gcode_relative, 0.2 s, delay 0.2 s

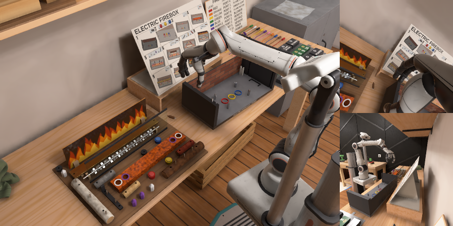R 538 139 324, 2 -1 -100, 100 6 2, 74, tips 22 17 177, 33 113 178, 9 112 178, -14 57 94, -30 55 85. Base. Camera -391 852 1199, 62 -40 -68, -54 -84 0

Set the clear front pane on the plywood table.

G91 G1 X0.5 Y46.6 Z-12.6 A-0.6 B-0.3 C0.5 S41.9
M100 (thumb) 0.0 6.5 0.0
M100 (index) 0.0 -7.8 0.0
M100 (middle) 0.0 -6.8 0.0
